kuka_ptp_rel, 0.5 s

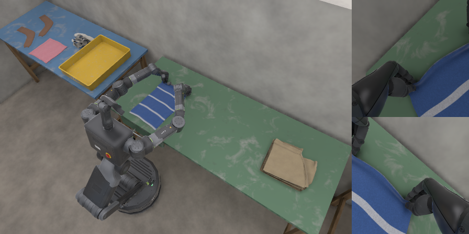R joints 91 17 -75 56 56 -63 37, 735 -109 818, -1 4 -100, 100 7 -1, 0, tips 14 38 124, 21 53 126, 1 50 126, -13 47 122, -28 49 109. L joints 94 7 -70 31 65 -64 15, 754 110 819, -12 -2 -99, -98 17 11, 0, tips 15 -39 125, 21 -54 126, 3 -51 126, -12 -47 122, -28 -49 109. Torso joints 169. Base. Camera -313 -893 2458, 42 36 -83, 58 -81 -6

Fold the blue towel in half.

R: PTP_REL {A1 3.36, A2 3.11, A3 -0.44, A4 7.08, A5 0.00, A6 -2.53, A7 3.67}
L: PTP_REL {A1 2.29, A2 7.48, A3 -3.00, A4 15.33, A5 0.08, A6 -1.40, A7 8.57}
